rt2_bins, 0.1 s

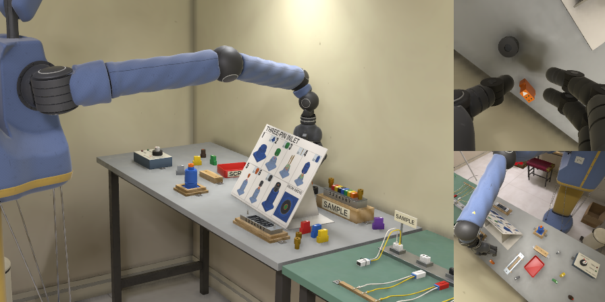R 1051 -407 92, 4 3 -100, -50 87 0, 40, tips 0 -32 177, 15 31 178, -15 30 178. Camera -1012 -2245 859, 65 72 -25, 75 -66 1

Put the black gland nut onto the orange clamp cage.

0 125 117 124 127 130 132 188 128 128 128 128 128 128 128 128 128
